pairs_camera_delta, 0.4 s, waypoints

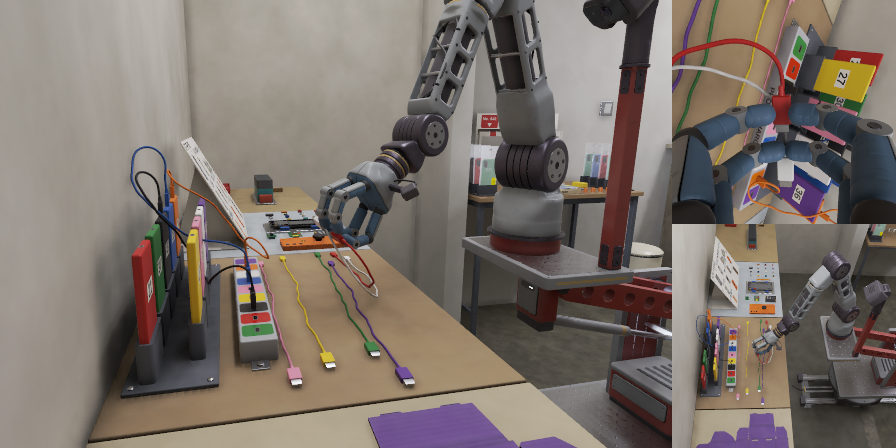R -8 16 776, -64 70 -32, -43 -67 -60, 10, tips 18 -14 132, 18 12 132, -18 8 130, -18 -7 130. Base. Camera 310, 0 -98 -21

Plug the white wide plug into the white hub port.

position x=-53 y=-16 z=+41 rotation rx=-37.5 ry=+29.2 rz=+1.5 grip=-10 thumb thumb_x=+0 thumb_y=+12 thumb_z=-8 index index_x=+0 index_y=-18 index_z=-11 middle middle_x=+0 middle_y=-13 middle_z=-8 ring ring_x=+0 ring_y=+13 ring_z=-8 | base forward=+0 left=+0 turn_left=+0.0
